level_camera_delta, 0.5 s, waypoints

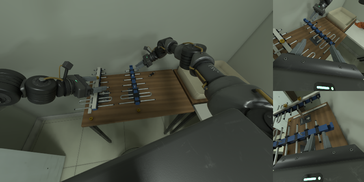R 6 509 630, -82 56 -13, -9 10 99, 25. L -187 363 324, 59 52 61, 72 0 -70, 80. Base. Head -20 53. Camera 683, 0 80 60, 100 0 0

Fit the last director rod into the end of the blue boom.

R567501517504538501532 L501500500500500500500
